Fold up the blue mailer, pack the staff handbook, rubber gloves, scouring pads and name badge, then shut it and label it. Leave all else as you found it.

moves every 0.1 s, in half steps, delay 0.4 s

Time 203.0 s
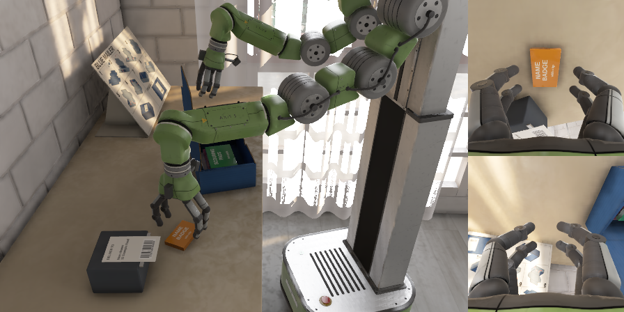C533 R473653586470595492524500403033t518475646i518525646m482525647r482476647e565619591 L465677443497600493590500457086t519551647i518449646m482449646r482551647e540608473

L501518502t500497500i500503500m500503500r500497500
L501538502t500491500i500509500m500509500r500491500
L501538502t500488500i500513500m500512500r500488500
L502524500i500512500m500512500r500488500
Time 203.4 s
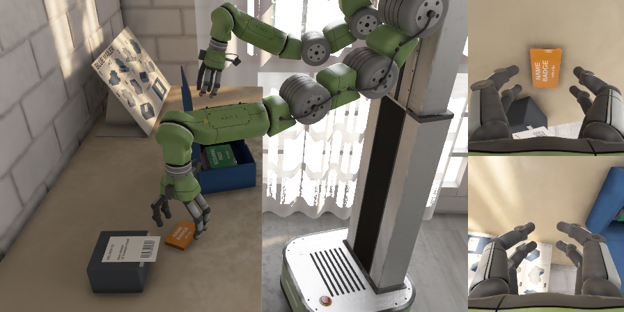C533 R473653586470595492524500403033t518475646i518525646m482525647r482476647e565619591 L465677443497600493590500457086t519551647i518449646m482449646r482551647e540608473

L502512500t500495500i500512500m500512500r500488500
Lt500495500i500510500m500510500r500489500
Lt500491500i500505500m500505500r500495500
Lt500495500i500505500m500499500r500501500
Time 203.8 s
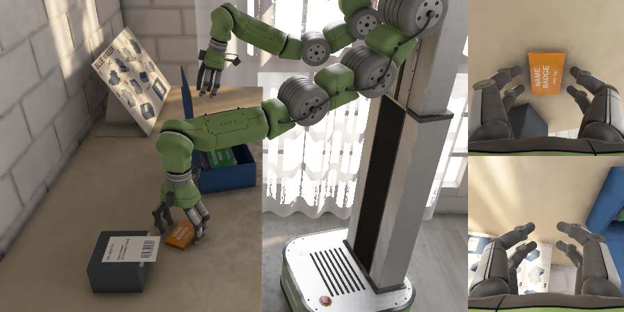C533 R473653586470595492524500403033t518475646i518525646m482525647r482476647e565619591 L464684443497600493590500457067t519541647i518459646m482458646r482542647e539610473

Lt500499500i500501500m500502500r500498500
Lt500495499i500510499m500511498r500490498
Lt500490498i500518497m500519496r500481496
L504500501t500486496i500523494m500523494r500478494
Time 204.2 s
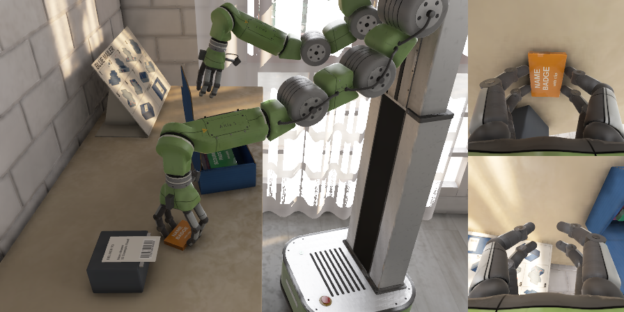C533 R473653586470595492524500403033t518475646i518525646m482525647r482476647e565619591 L464684443496600493590500457052t519534647i518466646m482466647r482534647e539610473

L506494501
L506478501t500487497i500520495
L506436501e508494502
L512396501500502500500e512490503
L538392503500510500500
L570412507500518500500
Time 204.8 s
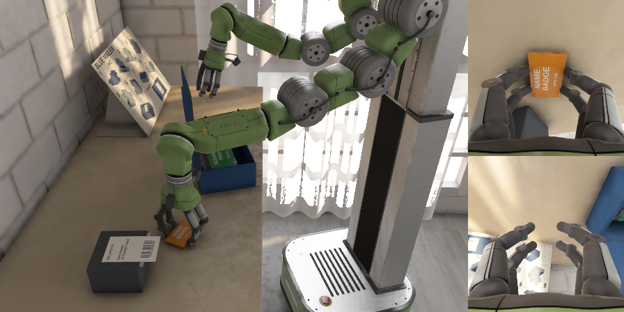C533 R473653586470595492524500403033t518475646i518525646m482525647r482476647e565619591 L465683443496600493590500457049t519533646i518468646m482468646r482533646e539610473

L599448515500526498500
L615476525500532498500
L615496543501534496500
L608500562501534496500
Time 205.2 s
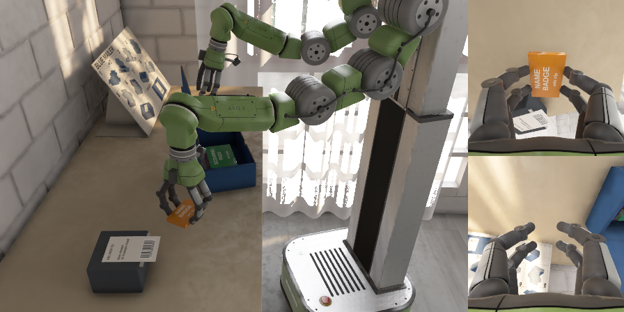C533 R473654586470595492524500403033t518475646i518525646m482525647r482476647e565619591 L474662445494600493586501449049t519533646i518468646m482468646r482533646e547611475

L597500580501536496500
L584500591501536496500
L556502605501536496500
L523502613501536496500e536508530
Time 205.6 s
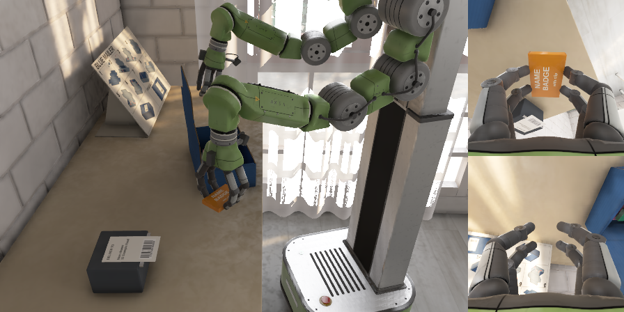C533 R473653586470595492524500403033t518475646i518525646m482525647r482476647e565619591 L497660455493600494571501430049t519533646i518468646m482468646r482533646e569619483

L491502617500534498500e502504523
L468502620502534499500e478498521
Re500498500 L458500619502536499500e462496521
L458500619502534499500
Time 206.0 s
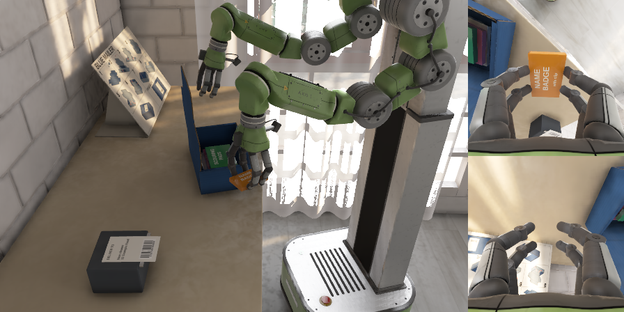C533 R473653586470595492524500403033t518475646i518525646m482525647r482476647e565619591 L507660474492600495553500415049t519533646i518468646m482468646r482533646e583622492

L458500619502528499500
L458500617502520500500
L467500597
L476498570501504502500
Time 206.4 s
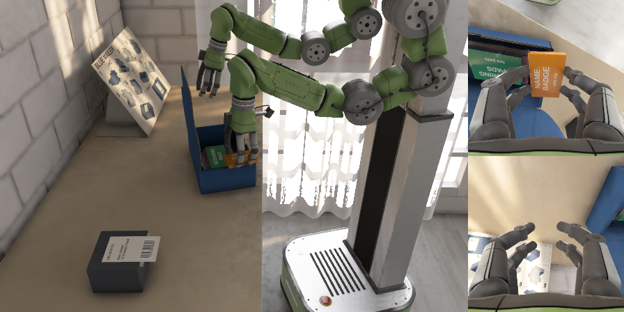C533 R473654586470595492524500403033t518475646i518525646m482525647r482476647e565619591 L498661499493600497531499405049t519533646i518468646m482468646r482533646e577622496

L489498536
L497498512
hold
L502498499502500500500
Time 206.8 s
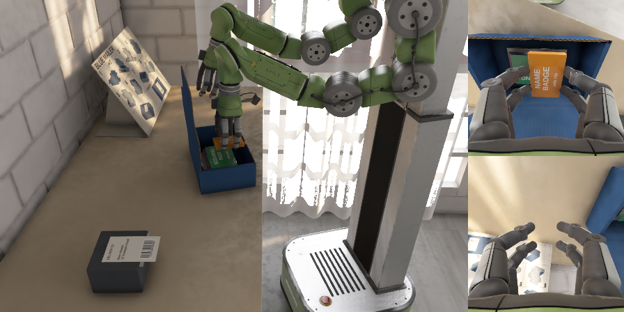C533 R473653586470595492524500403033t518475646i518525646m482525647r482476647e565619591 L491661519493600497522499402049t519533646i518468646m482468646r482533646e568619503

hold
L500502500
L494514499
L489528495
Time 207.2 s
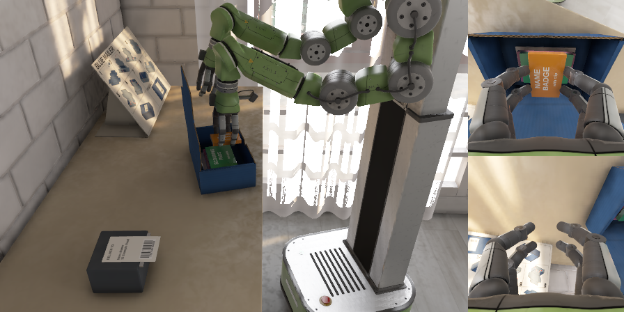C533 R473653586470595492524500403033t518475646i518525646m482525647r482476647e565619591 L490661521492600498522500402049t519533646i518468646m482468646r482533646e567619503

L485544494
L484552496
L493544496
L499528498
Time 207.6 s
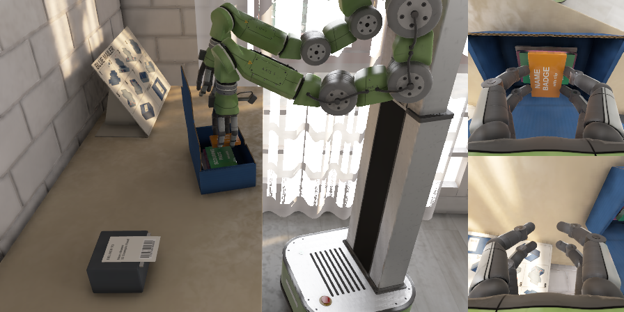C533 R473653586470595492524500403033t518475646i518525646m482525647r482476647e565619591 L489664520492600498522500402049t519533646i518468646m482468646r482533646e566620503

L502512500
hold
hold
L502500499
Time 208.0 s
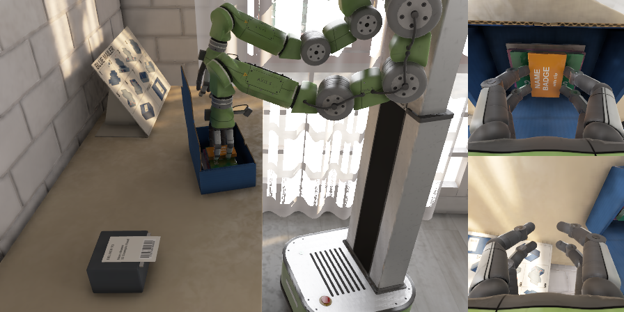C533 R473653586470595492524500403033t518475646i518525646m482525647r482476647e565619591 L486673520493600498522500402049t519533646i518468646m482468646r482533646e565623503

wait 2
R490488491502484499500t500494500i500505500m500506500r500494500 L502502499t500493499i500510498m500511498r500489498
R479478484507464496500t500492500i500508500m500508500r500491500 Lt500501500i500501500m500501500r500499500
R470472478512440493500t500493500e438474499 Li500499500m500499500r500501500
R469472478515422489500r500496500e427470496 L502498500t500501500i500498500m500498500r500501500
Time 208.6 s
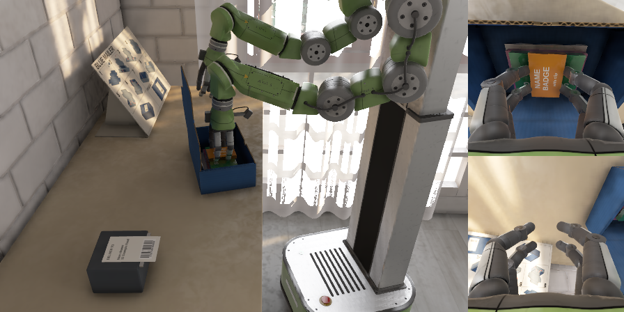C533 R473653586470595492524500403033t518475646i518525646m482525647r482476647e565619591 L486674520492600498522500402049t519533646i518468646m482468646r482533646e566623503

R467470477515412489500e423458495 L502488500t500501500i500498500m500498500r500501500e496500501
R469470478515410489500e428452492 L502470499500500500500t500502500i500497500m500498500r500502500e496504501
R470470478517410490500 L513434491501500502500t500503500i500497500m500497500r500503500
R471468476517410490500 L524404477500502506500t500502500i500497500m500497500
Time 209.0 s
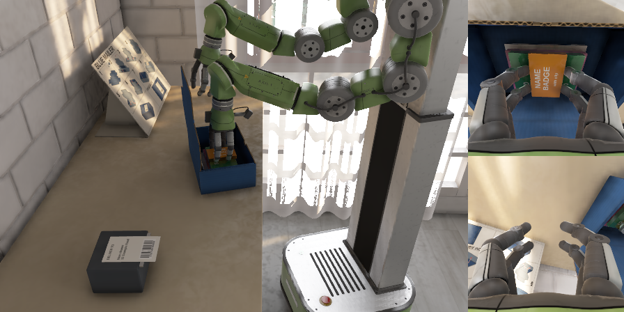C533 R468649582477597490553504416048t518468646i518532646m482532647r482468647e553614590 L486674520492600498522500402052t519535646i518467646m482466647r482535647e566623503

R473468475517412490500 L537412443499518512500
R473470475517416490500 L546440408498538516500
R473472475512438493500 L554470386494554515500
R475474477507462498500 L553490379489562512500
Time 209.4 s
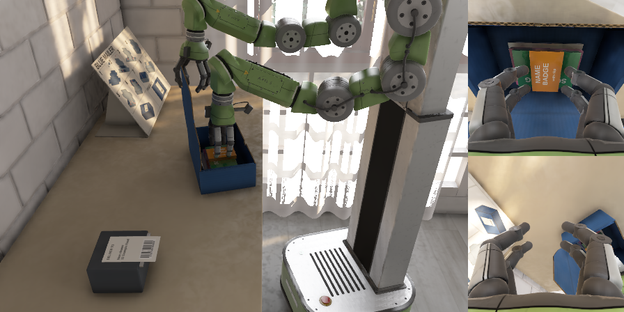C533 R461644578492599491594504466050t518467646i518533646m482533647r482467647e538602588 L488664519491600499522501402058t519538646i518464646m482463647r482537647e567622502

R485482486 L553500379482566508500
R495492497500496500500 L551500379478566505500
R501498502500500500500 L543500377476566498500
L527500377477566494500
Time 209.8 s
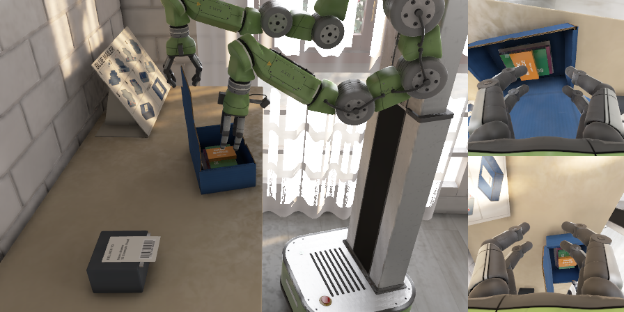C533 R455638573502600499598498518050t518467646i518533646m482533647r482467647e528591584 L497653500479598501492499400060t519538646i518462646m482462647r482538647e581626495

L486500383478568488500
L444498393481568485500e408474454
L414490406486568482500
L403478428491566479500
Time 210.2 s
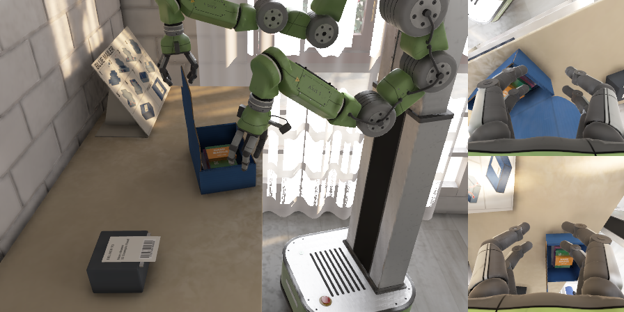C533 R454636572502600500598498522050t518467646i518533646m482533647r482467647e527590583 L506653471477597498442484420060t519538646i518462646m482462647r482538647e586630491

L411448476497556481500
L428420523501542482500
L454420544501524486500
L475438541502508490500
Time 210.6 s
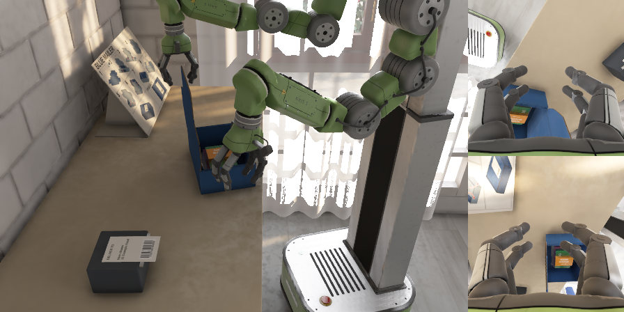C533 R453636572502600500598498522050t518467646i518533646m482533647r482467647e527589583 L494653453487599497412487454060t519538646i518462646m482462647r482538647e563621480

L490466524501502494500
hold
hold
hold
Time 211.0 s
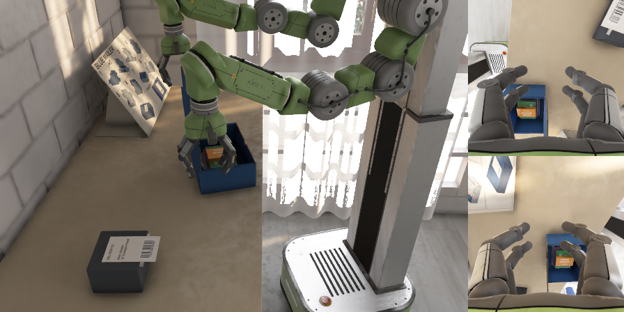C533 R453636572502600500598498522050t518467646i518533646m482533647r482467647e528589583 L480638458501600501403501478060t519538646i518462646m482462647r482538647e549603479

hold
hold
hold
L503498503
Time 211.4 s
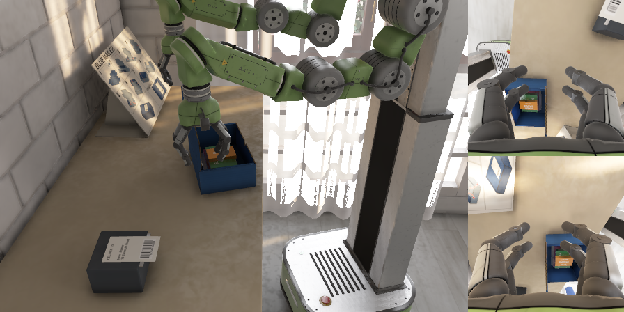C533 R453636572502600500598498522050t518467646i518533646m482533647r482467647e527589583 L479637458502600501402502478060t519538646i518462646m482462647r482538647e548600479

L503498503
hold
hold
Rt500503500i500498500m500497500r500503500 Lt500497500i500502500m500503500r500497500
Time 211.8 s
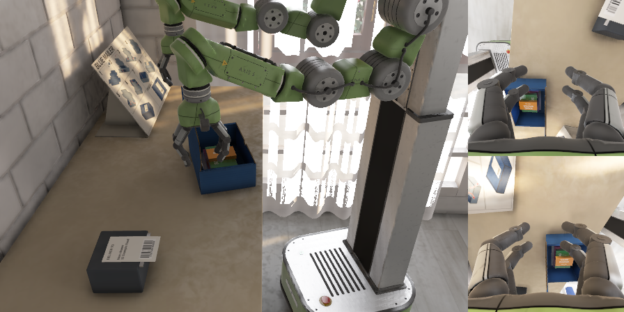C533 R454636572502600500598498522050t518467646i518533646m482533647r482467647e527589583 L479637459502600501402502478060t519538646i518462646m482462647r482538647e548601479

Rt500505500i500496500m500495500r500505500 Lt500495500i500505500m500505500r500495500
Ri500495500m500495500r500505500 Lt500495500r500495500
Rt500505500i500495500m500495500r500505500 Lt500495500i500505500m500505500r500495500
Rt500505500i500495500m500495500r500505500 Lt500495500i500505500m500505500r500495500
Rt500505500i500496500m500495500r500505500 Lt500495500m500505500r500495500
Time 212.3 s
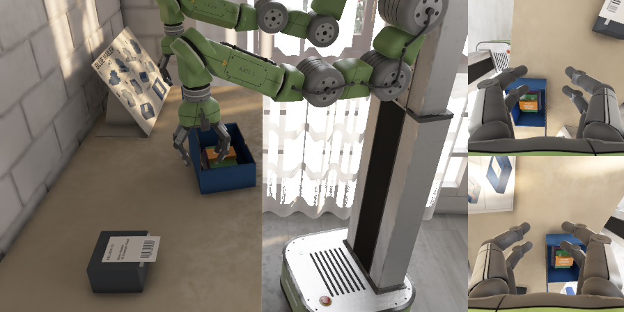C533 R453636572502600500598498522044t518471647i518531646m482530647r482470647e527589583 L479637459502600501402502478054t519535646i518465646m482465647r482535647e548600479

Rt500505500i500496500m500494500r500505500 Lt500495500i500504500m500505500r500495500
Rt500505500i500496500m500495500r500505500 Lt500495500i500504500m500505500r500495500
Rt500505500i500496500m500494500r500505500 Lt500495500i500504500m500505500r500495500
Rt500505500i500496500m500494500r500505500 Lt500495500i500504500m500505500r500495500
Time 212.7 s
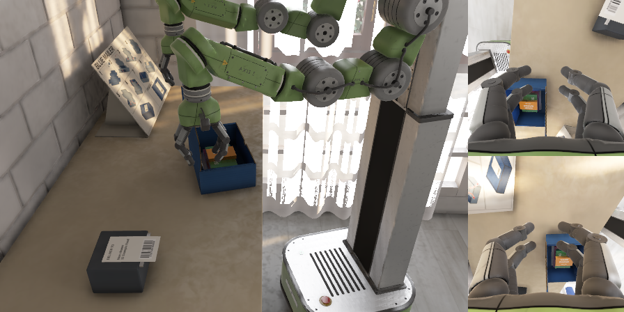C533 R453636572502600500598498522032t518477646i518525646m482524647r482476647e527589583 L479637459502600501402502478043t519529646i518470646m482471647r482529647e548600479

Rt500505500i500496500m500494500r500505500 Lt500495500i500504500m500505500r500495500
Rt500505500i500496500m500494500r500505500 Lt500495500i500504500m500505500r500495500
Rt500505500i500496500m500494500r500506500 Lt500495500i500504500m500505500r500495500
Rt500505500i500496500m500494500r500506500 Lt500495500i500504500m500505500r500495500
